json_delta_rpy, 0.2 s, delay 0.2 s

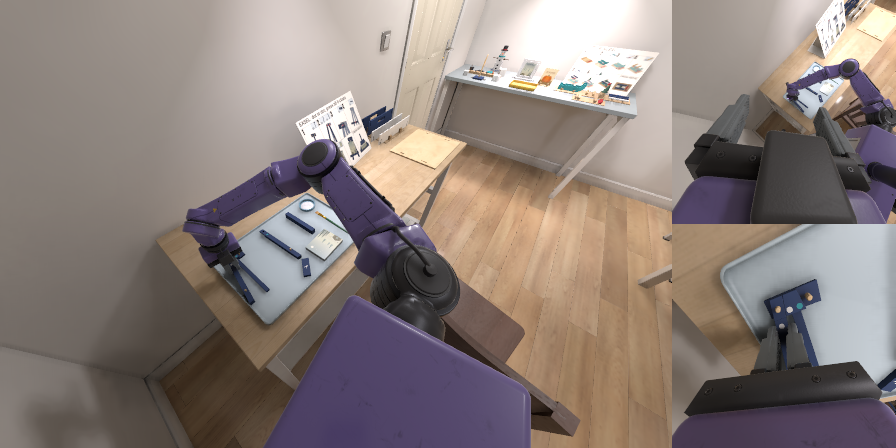R 560 -224 27, 0 -1 -100, -37 -93 0, 14. L 399 41 789, 44 -61 -65, -89 -39 -23, 94. Base. Head -60 48. Camera 90 -68 650, 33 -57 -75, -86 -50 0

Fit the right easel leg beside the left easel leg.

{"right": {"position": {"x": -0.4, "y": -0.9, "z": 10.0}, "grip": 0.30}}
